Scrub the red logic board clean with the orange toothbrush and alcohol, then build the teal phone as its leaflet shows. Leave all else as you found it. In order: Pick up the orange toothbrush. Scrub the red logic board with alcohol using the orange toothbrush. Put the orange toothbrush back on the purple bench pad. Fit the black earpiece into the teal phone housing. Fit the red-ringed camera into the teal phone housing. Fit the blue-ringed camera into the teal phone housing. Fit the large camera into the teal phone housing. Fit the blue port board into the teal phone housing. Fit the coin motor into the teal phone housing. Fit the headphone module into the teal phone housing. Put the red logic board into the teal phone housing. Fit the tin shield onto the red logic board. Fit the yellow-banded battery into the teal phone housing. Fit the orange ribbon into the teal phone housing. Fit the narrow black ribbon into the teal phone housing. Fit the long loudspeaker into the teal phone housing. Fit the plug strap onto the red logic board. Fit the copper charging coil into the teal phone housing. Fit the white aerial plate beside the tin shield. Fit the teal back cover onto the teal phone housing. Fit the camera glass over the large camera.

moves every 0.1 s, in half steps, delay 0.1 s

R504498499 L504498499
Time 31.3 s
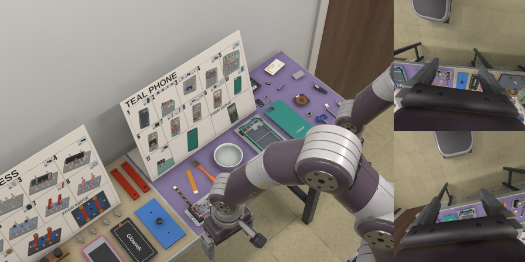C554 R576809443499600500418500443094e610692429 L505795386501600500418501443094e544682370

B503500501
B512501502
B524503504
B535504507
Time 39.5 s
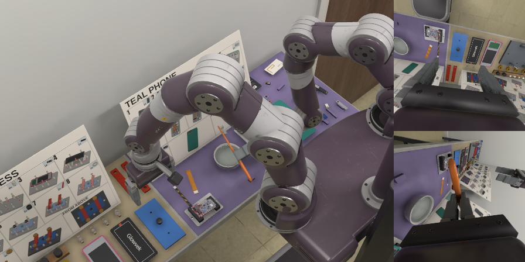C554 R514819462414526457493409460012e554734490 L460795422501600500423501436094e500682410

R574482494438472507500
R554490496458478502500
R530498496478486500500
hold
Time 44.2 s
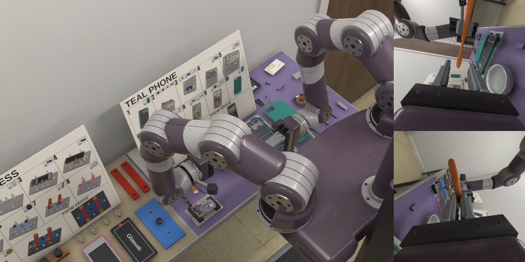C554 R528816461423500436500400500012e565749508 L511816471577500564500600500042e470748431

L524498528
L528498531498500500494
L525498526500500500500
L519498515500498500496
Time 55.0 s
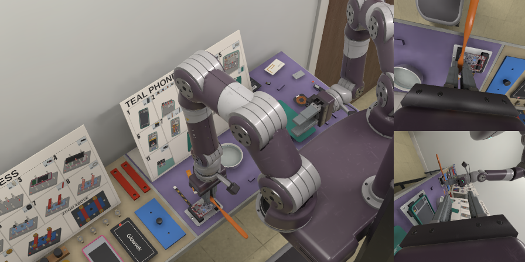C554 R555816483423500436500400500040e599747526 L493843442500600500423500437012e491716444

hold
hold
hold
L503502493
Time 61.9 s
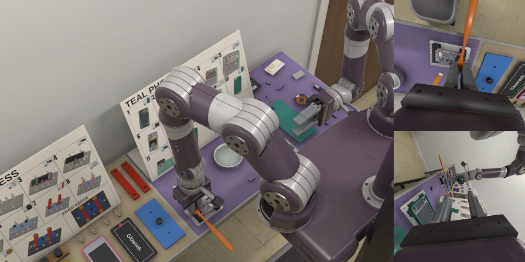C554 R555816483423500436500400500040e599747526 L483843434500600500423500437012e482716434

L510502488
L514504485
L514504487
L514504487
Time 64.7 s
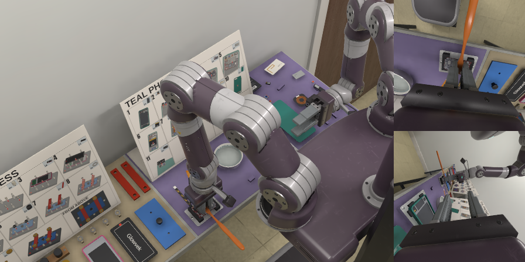C554 R555816483423500436500400500040e599747526 L491843433500600500423500436012e484716438

L510504498
L503504506
L500504510
L497504515
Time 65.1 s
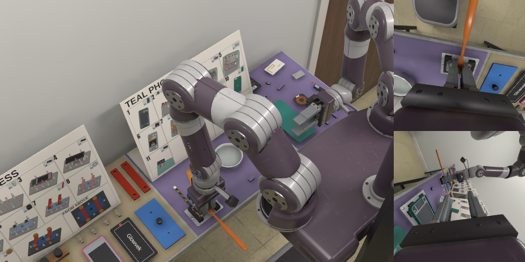C554 R555816483423500436500400500040e599747526 L492843434500600500423500436012e485717439

L495504515
L495504515
L494504513
L494504513
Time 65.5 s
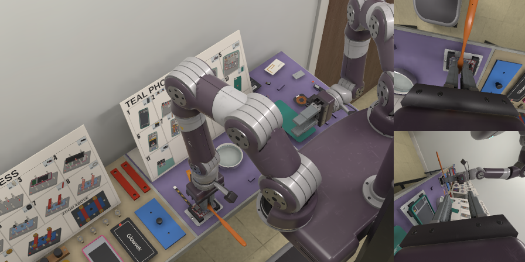C554 R555816483423500436500400500040e599747526 L492843437500600500423500437012e486716441

L494504513
L496504513
L501504506
L508504499
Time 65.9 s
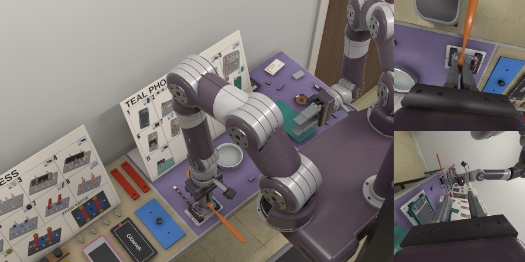C554 R555816483423500436500400500040e599747526 L491843439500600500423500436012e487716442

L513504494
L515504491
L516504489
L516504489
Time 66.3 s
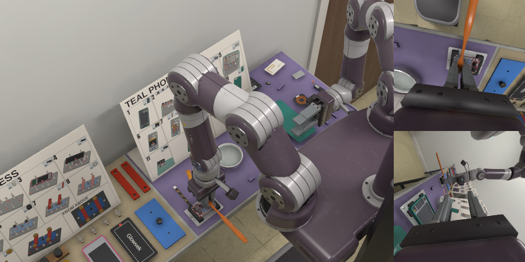C554 R555816483423500436500400500040e599747526 L493843439500600500423500437012e488716443

L514504487
L514504487
L514504489
L512504490
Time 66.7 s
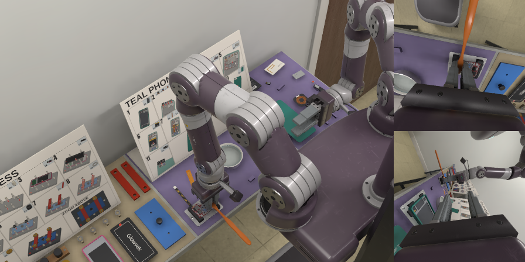C554 R555816483423500436500400500040e599747526 L495843437499600500423500436012e488717443

L507504497
L501504504
L498504509
L494504511
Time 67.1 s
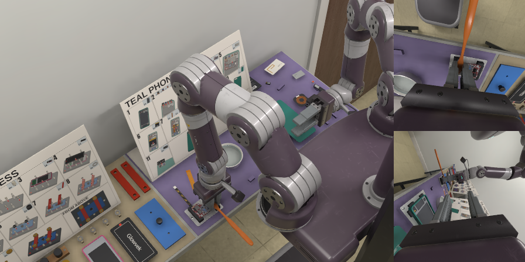C554 R555816483423500436500400500040e599747526 L496843437500600500423500436012e489717443

L492504514
L492504514
L492504512
L492504510
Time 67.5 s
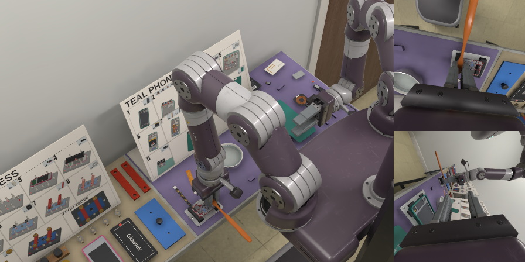C554 R555816483423500436500400500040e599747526 L495843440500600500423500436012e490716444

L492504510
L492504510
L493504507
hold
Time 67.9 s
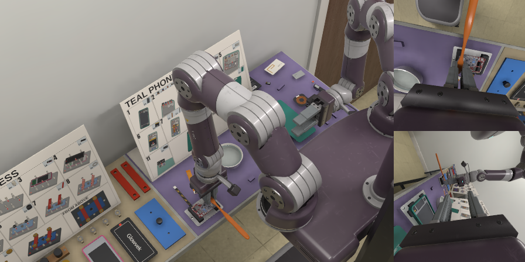C554 R555816483423500436500400500040e599747526 L494843442500600500423500436012e490716445

hold
hold
L501504496
L504504491
L508504486
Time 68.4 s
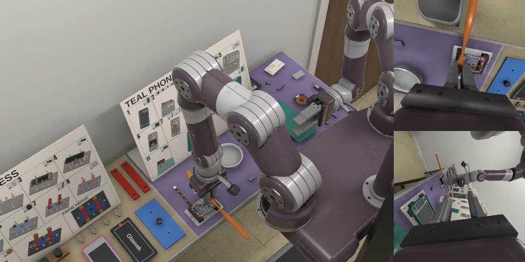C554 R555816483423500436500400500040e599747526 L494843442500600500423500436012e490716445

L509504484
L509504484
L509504484
L507504484
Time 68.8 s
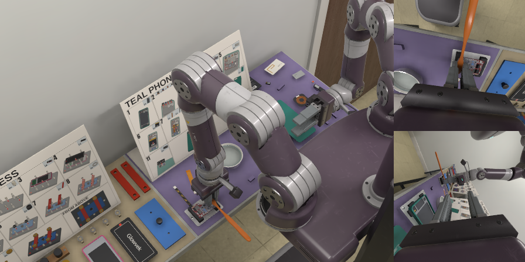C554 R555816483423500436500400500040e599747526 L495843440500600500423500437012e490716444

L507504484
L507504484
L507504484
L500504490
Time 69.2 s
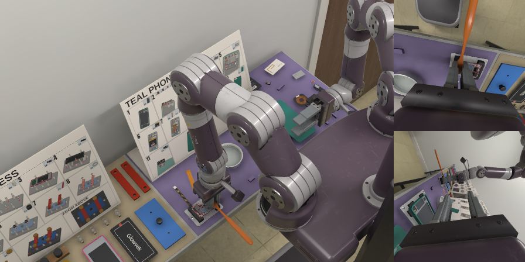C554 R555816483423500436500400500040e599747526 L496843437500600500423500437012e489717443

L493504497
L491504504
L487504506
L485504507
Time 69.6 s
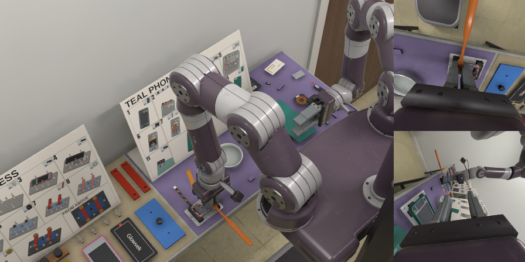C554 R555816483423500436500400500040e599747526 L495843437500600500423500436012e489717443

L485504507
L485504507
L485504507
L487504506
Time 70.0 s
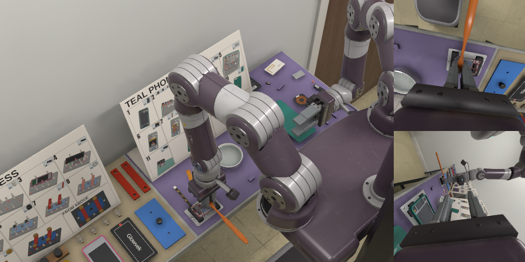C554 R555816483423500436500400500040e599747526 L493843439500600500423500436012e488716442

L487504505
L492504499
L499504492
L501504486
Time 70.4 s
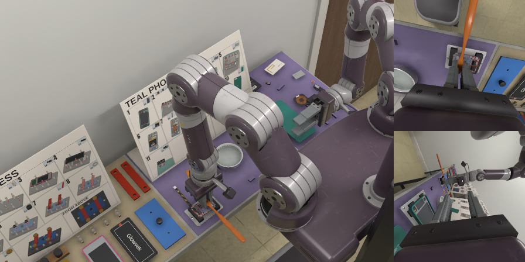C554 R555816483423500436500400500040e599747526 L491844439500600500423500436012e487716442

L505504481
L507504480
L507504480
L505504483
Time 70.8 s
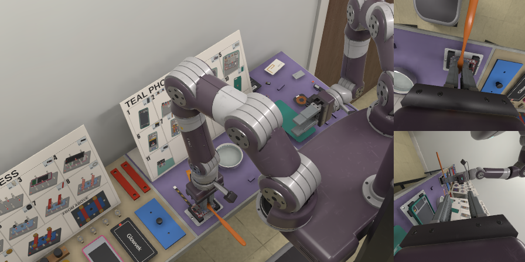C554 R555816483423500436500400500040e599747526 L491843437500600500423500436012e486716440

L505504483
L505504483
L503504483
L498504490
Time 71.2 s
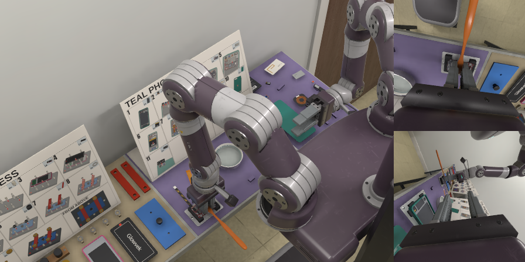C554 R555816483423500436500400500040e599747526 L492843434500600500423500436012e485717439

L493504497
L488504502
L485504505
L483504505
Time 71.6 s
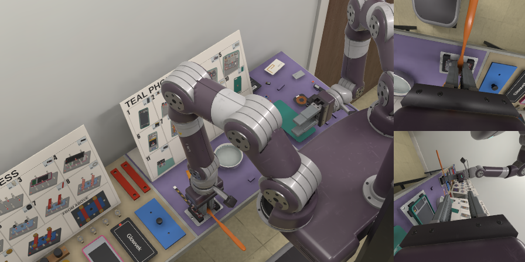C554 R555816483423500436500400500040e599747526 L491843433500600500423500436012e484717438

L483504507
L485504507
L487504506
L485504507
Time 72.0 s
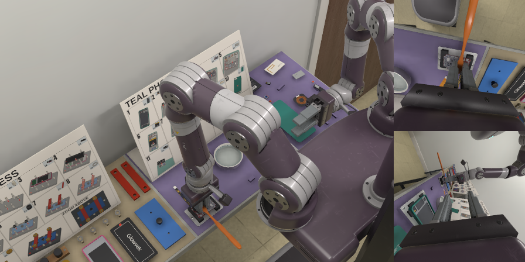C554 R555816483423500436500400500040e599747526 L488844435500600500423500436012e484716437

L485504505
L491504498
L498504490
L503504485
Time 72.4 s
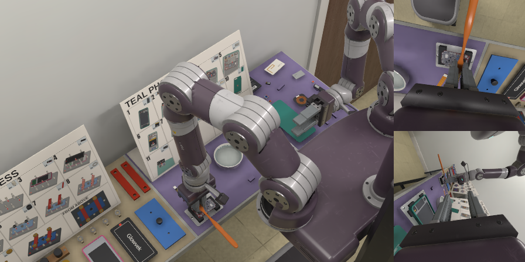C554 R555816483423500436500400500040e599747526 L486844435500600500423500436012e483716437

L505504483
L507504482
L505504485
L507504484
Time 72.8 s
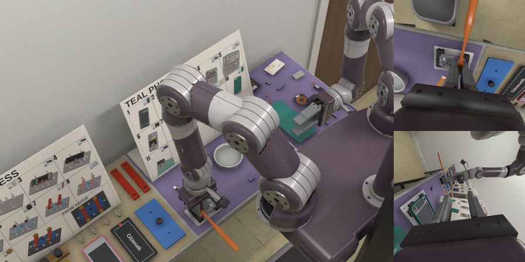C554 R555816483423500436500400500040e599747526 L487844433500600501423500436012e482716435

L507504482
L507504482
L505504485
L501504492
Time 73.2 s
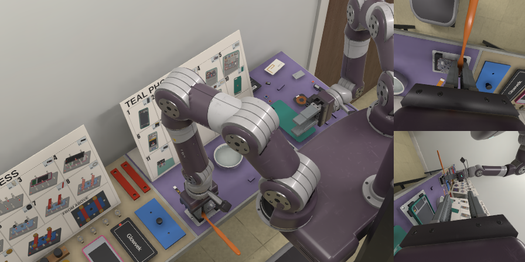C554 R555816483423500436500400500040e599747526 L488844430500600501423500436012e481716433

L494504501
L491504506
L487504508
L487504508
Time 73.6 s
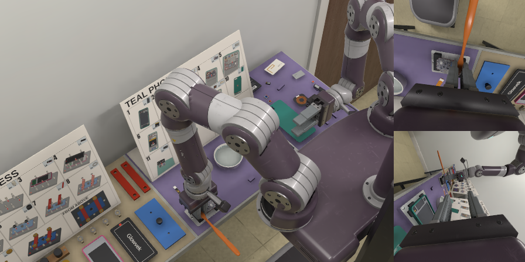C554 R555816483423500436500400500040e599747526 L487844430500600500423500436012e481716433

L487504508
L487504508
L488504510
L488504510
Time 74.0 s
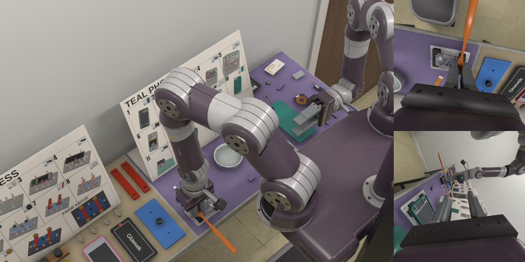C554 R555816483423500436500400500040e599747526 L485844432500600500423500436012e481716433

L489504508
L493504505
hold
hold
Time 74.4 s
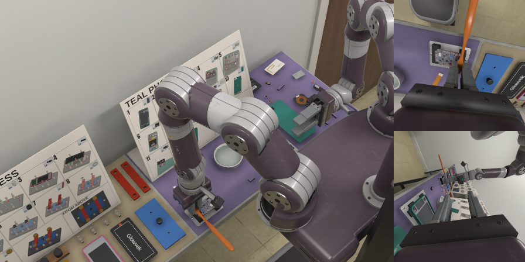C554 R555816483423500436500400500040e599747526 L483844433500600500423500436012e481716434

hold
L503504495
L507502493
L510502488
L512504488
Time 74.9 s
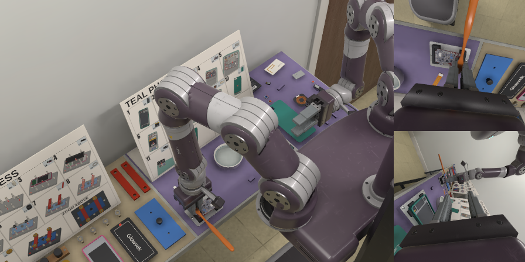C554 R555816483423500436500400500040e599747526 L484844433500600500423500436012e481716434

L514504487
L514504487
L512504490
L514504489
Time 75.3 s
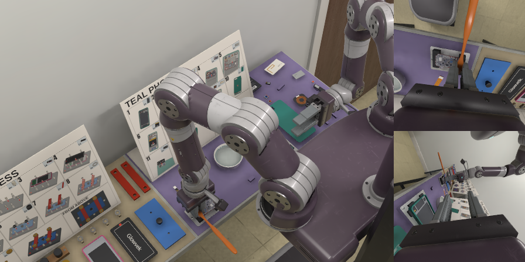C554 R555816483423500436500400500040e599747526 L486844431500600501423500437012e481716433

L514504487
L512504490
L507504497
L503504504
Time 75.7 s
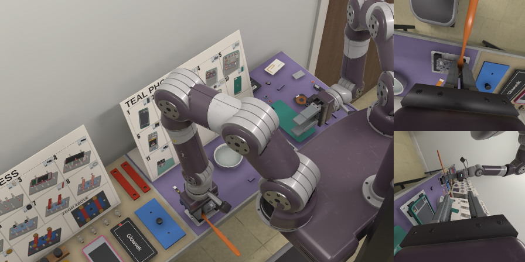C554 R555816483423500436500400500040e599747526 L488844430500600500423500437012e481716433

L498504511
L496504513
L494504513
L494504513
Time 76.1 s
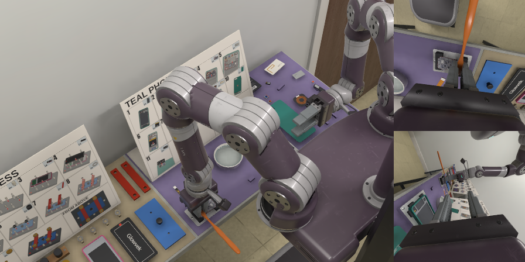C554 R555816483423500436500400500040e599747526 L487844432500600500423500436012e482716434

L494504513
L496504513
L496504513
L496504513
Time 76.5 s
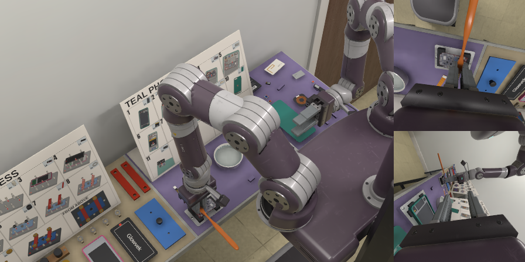C554 R555816483423500436500400500040e599747526 L486844434500600500423500436012e483716436

L501504506
L508504499
L513504494
L517504491
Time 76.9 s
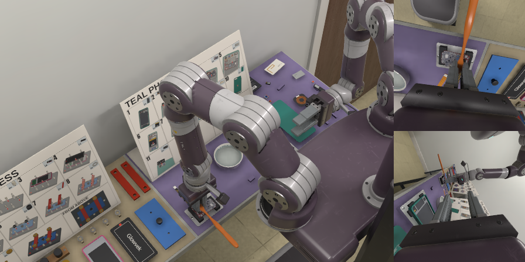C554 R555816483423500436500400500040e599747526 L487844436500600500423500437012e484716437

L516504489
L516504489
L516504489
L517504491
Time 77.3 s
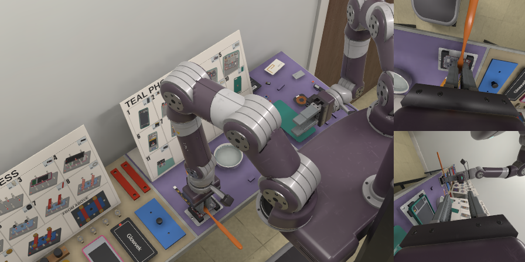C554 R555816483423500436500400500040e599747526 L489844434500600500423500436012e484716437

L517504491
L515504491
L510504498
L503504506
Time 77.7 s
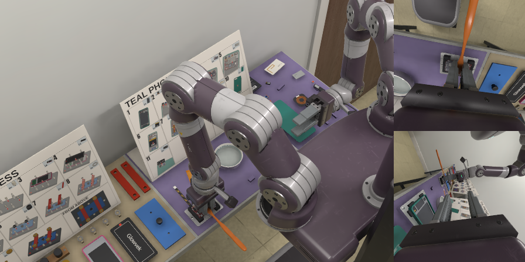C554 R555816483423500436500400500040e599747526 L492844433500600500423500436012e485717438

L500504510
L497504515
L497504515
L495504515
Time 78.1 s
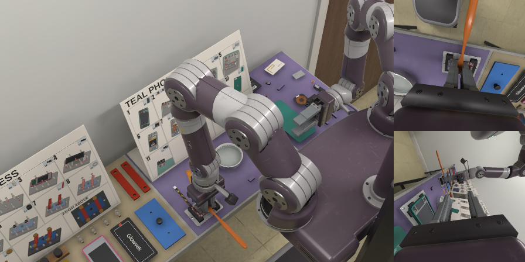C554 R555816483423500436500400500040e599747526 L492844435500600500423500436012e486717440

L494504513
L494504513
L494504513
L496504513
